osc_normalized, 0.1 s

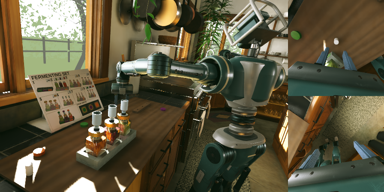R 364 -202 254, 0 0 -100, 0 -100 0, 110. L 305 567 134, -1 -1 -100, -29 -96 1, 44. Base. Camera -576 888 476, 85 -44 -28, -43 -90 11

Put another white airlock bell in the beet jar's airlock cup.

[0.000, 0.000, 0.000, 0.000, 0.000, 0.000, -1.00, 0.007, -0.001, -0.089, 0.000, 0.000, 0.000, 0.19, 0.000, 0.000, 0.000]
